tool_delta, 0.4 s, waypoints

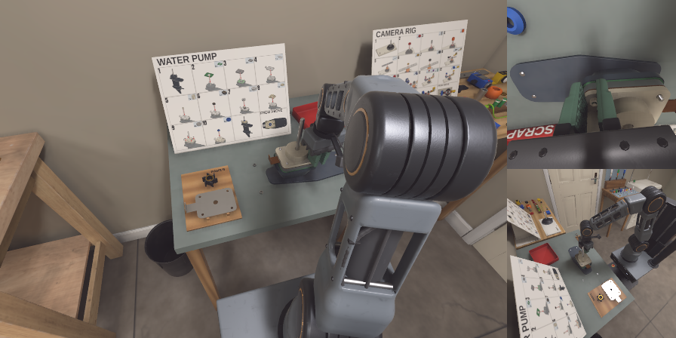R 179 494 475, -3 100 2, -92 -2 -39, 15. Base. Head -14 49. Camera 590, 0 75 66, 100 0 0

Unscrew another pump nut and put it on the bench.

R499507500499500549485 B500500500
